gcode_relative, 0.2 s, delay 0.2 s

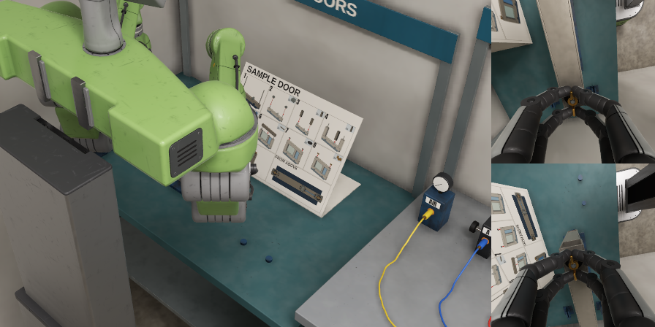R 490 171 1035, 1 0 -100, -98 18 -1, 0, tips 19 -9 145, 18 4 145, -18 10 145, -18 -3 144. L 488 522 1036, 0 0 -100, -98 21 0, 0, tips 19 3 145, 18 -10 145, -18 -5 145, -18 9 146. Base. Camera -538 -820 2121, 57 51 -64, 67 -74 1

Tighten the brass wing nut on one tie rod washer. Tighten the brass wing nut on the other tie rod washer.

T1 G91 G1 X0.3 Y-0.8 Z-0.1 A0.2 B0.0 C-22.6 S0.0
T2 G91 G1 X-0.5 Y-0.1 Z-0.1 A0.0 B0.1 C-22.9 S0.0
